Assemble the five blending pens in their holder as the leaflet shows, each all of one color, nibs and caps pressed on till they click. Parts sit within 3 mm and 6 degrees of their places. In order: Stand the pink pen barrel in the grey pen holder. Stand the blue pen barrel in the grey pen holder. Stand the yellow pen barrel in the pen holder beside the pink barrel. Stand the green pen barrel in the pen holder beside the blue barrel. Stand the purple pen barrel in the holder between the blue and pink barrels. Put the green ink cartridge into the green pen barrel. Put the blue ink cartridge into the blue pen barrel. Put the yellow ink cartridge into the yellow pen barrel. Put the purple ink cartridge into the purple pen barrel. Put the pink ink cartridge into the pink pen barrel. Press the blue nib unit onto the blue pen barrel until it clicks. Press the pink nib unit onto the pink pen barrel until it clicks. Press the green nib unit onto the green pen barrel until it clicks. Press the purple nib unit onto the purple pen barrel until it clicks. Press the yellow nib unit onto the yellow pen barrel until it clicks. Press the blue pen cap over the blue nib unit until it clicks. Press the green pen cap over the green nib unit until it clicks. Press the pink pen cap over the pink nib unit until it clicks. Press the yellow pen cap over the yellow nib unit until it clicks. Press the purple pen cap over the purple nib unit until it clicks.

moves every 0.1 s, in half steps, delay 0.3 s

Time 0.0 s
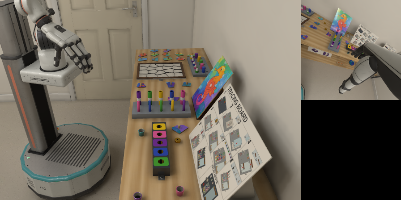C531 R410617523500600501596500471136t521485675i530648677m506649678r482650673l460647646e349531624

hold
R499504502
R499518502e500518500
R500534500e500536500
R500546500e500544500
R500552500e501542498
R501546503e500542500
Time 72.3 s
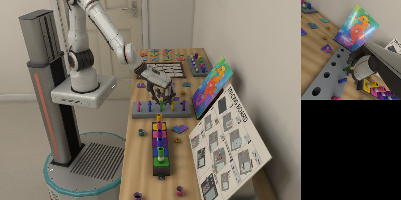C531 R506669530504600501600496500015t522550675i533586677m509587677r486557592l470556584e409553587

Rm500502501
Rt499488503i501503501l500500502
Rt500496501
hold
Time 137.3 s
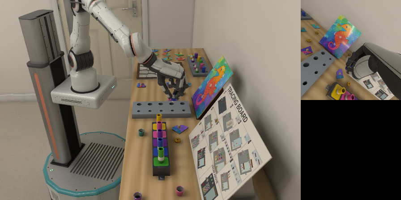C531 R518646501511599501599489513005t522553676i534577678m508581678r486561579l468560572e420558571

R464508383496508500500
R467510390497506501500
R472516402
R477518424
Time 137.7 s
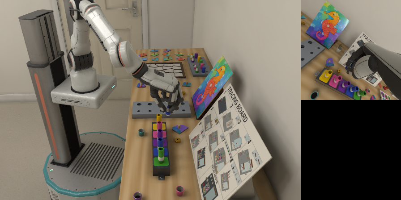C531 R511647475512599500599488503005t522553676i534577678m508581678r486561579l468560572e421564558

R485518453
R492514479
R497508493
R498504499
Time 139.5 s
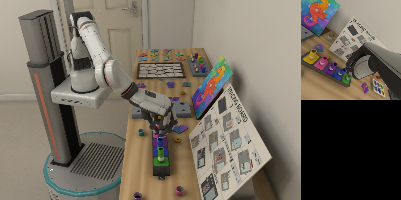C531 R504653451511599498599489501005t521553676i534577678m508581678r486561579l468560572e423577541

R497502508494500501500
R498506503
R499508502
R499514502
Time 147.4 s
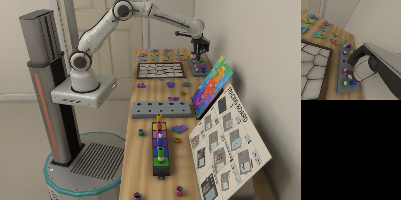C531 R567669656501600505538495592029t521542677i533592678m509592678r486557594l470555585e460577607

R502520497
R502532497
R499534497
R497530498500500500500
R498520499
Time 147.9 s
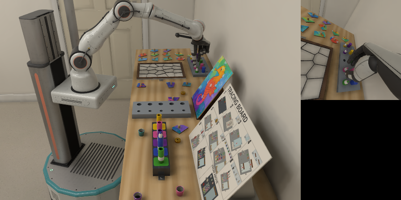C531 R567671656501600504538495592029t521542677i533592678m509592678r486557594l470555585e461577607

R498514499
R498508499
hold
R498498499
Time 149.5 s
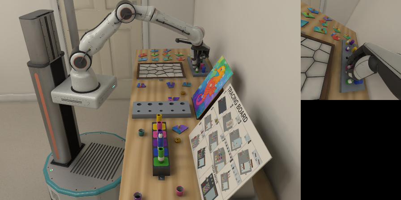C531 R568680656501600504538496592015t521549677i533587678m509584678r486557594l470555585e464580607

Ri500496500
Ri500495500
Ri500494499
Ri500494500m500501501
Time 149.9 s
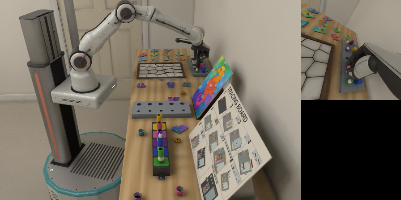C531 R568679656501600504538496592010t521551677i533582678m509581679r486557594l470555585e464580607

Rt500502499i500498499m500501500
Rt500506499i499497499m500499500r500500499l500500499
Rt501510498i499496498m500496499r500500496l501500496
Rt501510497i498494497m499496498
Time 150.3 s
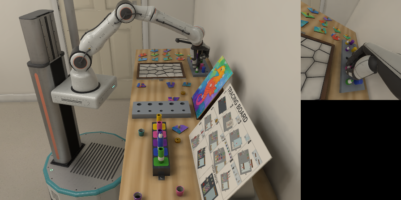C531 R568679656501600504538496592009t521549677i534578679m509582677r486557594l470555585e464580607

Rt501507498i499494498r500500496l501501496
R498490499m500496498r500500496l501501496
R498474499r499500496
R496450495r499501496l500501497
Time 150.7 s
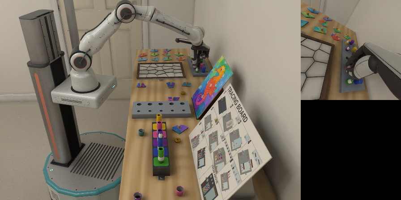C531 R568680656501600504538496592006t521552676i534578678m509582678r486557590l470555581e464580607

R493424489r500501496l500501497
R488408474500502500500
R482404453500506500500r500501497l500501497
R474416432500510500500t502508498m499495498r499501497
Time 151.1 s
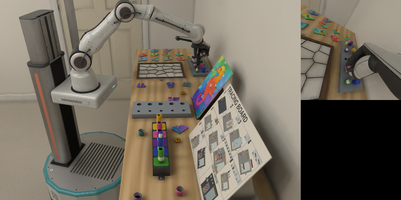C531 R568674656501600504538495592006t521552676i534577678m509581677r486557586l470557577e462578607

R468434416500514500500t502509497i498495498l500501498
R464452407502516501500i498494498r499502498l500501498
R462464398501518503500l500501499
R460474395499520502500r500502499
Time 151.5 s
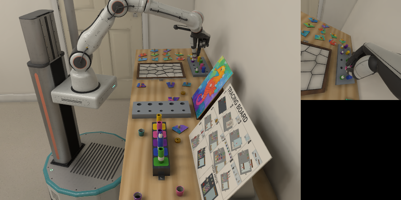C531 R564656647502600504542495591006t521552676i534577678m509581677r486558582l469558574e453570603

R458482394500522500500t502509498r500502499
R459490392500522500500
R461496393499522502500
R459498392499524502500
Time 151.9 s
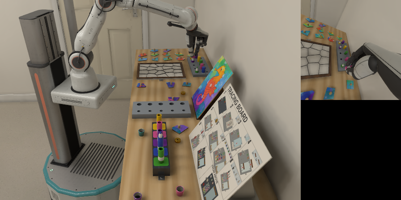C531 R557647626503600505554494584005t521552676i534577678m508580677r486560580l469559572e441562596

R457498391498526499500
R458500394498526499500
R459500392497526501500
R461500393499526502500
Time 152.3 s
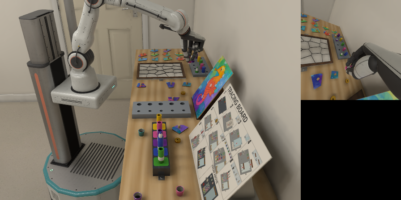C531 R549646603505600506568493573005t521552676i534577678m508580677r486561579l469559572e429557592

R461500393500526500500
R459502392498526499500
R458500394498526499500
R460500395497528501500
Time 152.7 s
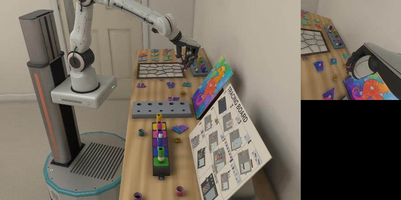C531 R540646581507600505580492559005t521552676i534577678m508580677r486561579l469559572e421554590

R460500395497526501500
R460500395497524501500
R459500392498524499500
R461500396498524499500
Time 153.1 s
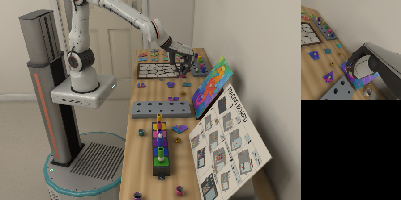C531 R532646557509600504591490541005t521552676i534577678m508580677r486561579l469559572e415553588

R461500393497524501500
R461500396497522501500
R461502396497520501500
R461502396498518499500
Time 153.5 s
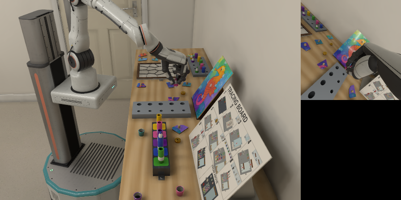C531 R523646535511599502596489524005t521552676i534577678m508580677r486561579l469559572e413553586

R461502393498518499500
R460504395496514500500
R461508396497512501500
R464514402497508501500
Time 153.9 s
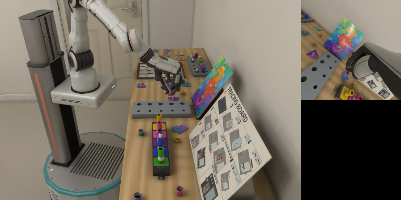C531 R515646512511599501599489509005t521552676i534577678m508580677r486561579l469559572e414555580

R467518413
R475520435
R487518464
R495514485
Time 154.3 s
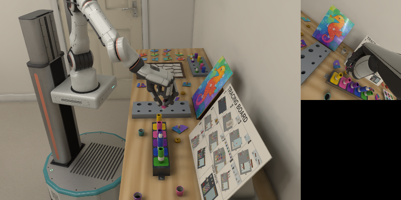C531 R507648490512599499599488501005t521552676i534577678m508580677r486561579l469559572e416558569

R496508495
Rt500506499i499496499m500497499
hold
Rt501506498
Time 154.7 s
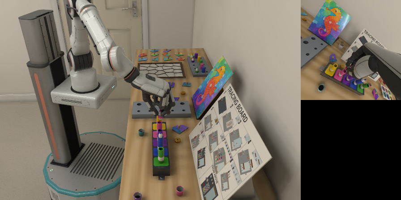C531 R504652480511599499599489501005t521552676i534577678m508580677r486561579l469559572e418561562

hold
hold
hold
hold
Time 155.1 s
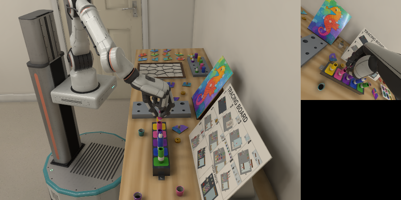C531 R503653479511599498599489501005t520552677i534578679m508581678r486561579l469559572e418561562

R500498504
hold
hold
R499500502
hold
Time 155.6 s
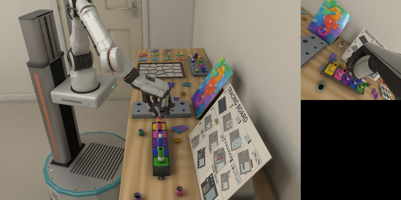C531 R504653479511599498599489501005t521552676i534577679m508580678r486561579l469559572e418561562

hold
R499504502499500502500
R497508501495500504500
R497512501495500504500
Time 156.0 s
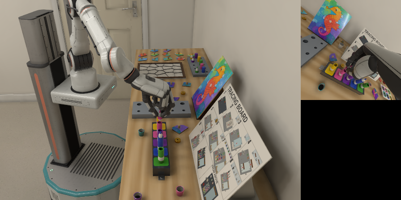C531 R504653480511599498599489501005t521552676i534577679m508580678r486561579l469559572e418561562

R499512502
R499514502
R499514502
R499514502
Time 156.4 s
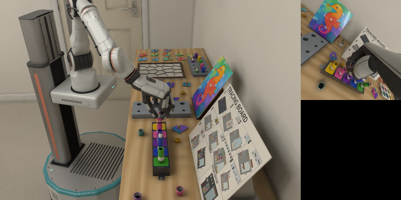C531 R503655479509599496600491501005t521552676i534577679m508580678r486561579l469559572e418561563

R496516502
R496520502
R496526502t501507498m500495498
R496532502t502508498
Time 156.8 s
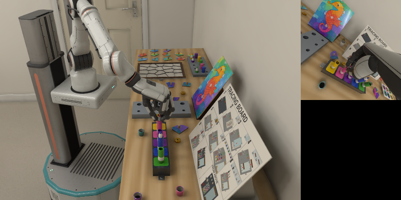C531 R503658479509599496600491501005t521552676i534577679m508580678r486561579l469559572e418561562

R496538502t501506499m500497499r500500501l501500501
Rr500499503l501499502
Rt502505499l501499503
R496538502m500497499r500499503l501499503
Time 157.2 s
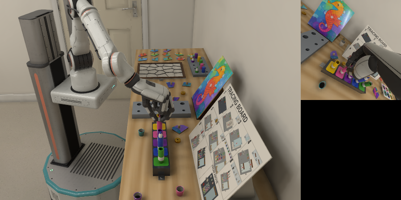C531 R503659479510599495599490501005t520553676i534577678m508581678r486561579l469559572e418561562

hold
R496534502t501504499i499497499m500498499
R499520502t501502500i500499500m500499500r500500499l500500499
R502506501t500499500i500501500m500501500
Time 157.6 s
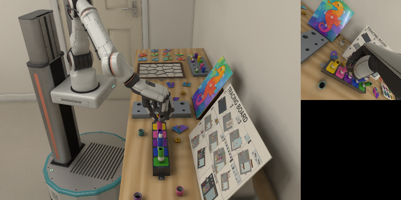C531 R503659479510599495599490501005t520553676i534577679m508581678r486560583l469558575e418561562

R502502501i500501500m500501500
Rt500498500i500502500m500502500
Rt500497500i500503500m500503500
Rt500494500i500507500m500505500r500500501l500500501
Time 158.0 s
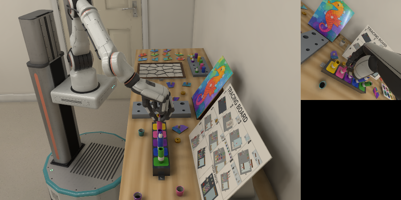C531 R503659479510599495600490501006t520553676i534578679m508582678r486560583l469558575e418562562

Rt501487501i501516500m500509500r500498504l500500504
R501498503t502488501i500515499m500506500r500497505
R501484503t501495501i500507500r500497505l500500504
R500468504i499499500r500498504l501497505
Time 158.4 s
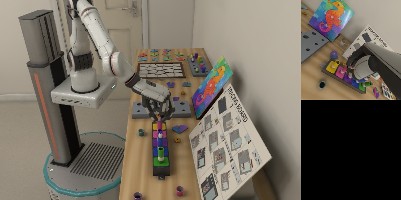C531 R503659479509599496600491501012t520550676i534581678m508585678r486560583l469558575e419562562

R504452517t500502500r500500503l501498504
R513444536r500500503l501498504
R524454567500496500500l501500502
R534472592500490500500r500501502
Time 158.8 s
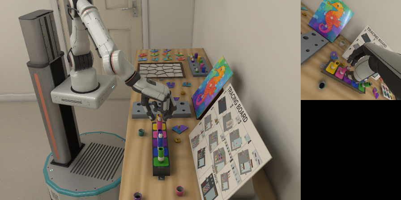C531 R503656480509599496600491501031t521540677i534594678m508591678r486556589l469557581e418561563

R540488603502486501500r500501502
R539494604502482501500
R539498604502476501500
R540498603502474501500
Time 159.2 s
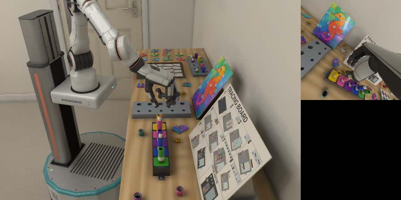C531 R508647492509599496599491504029t521541677i533592678m508591678r486556592l470555584e416557572

R541500604502472501500
R540500605503470499500
R539500604504468500500
R540498603504468500500
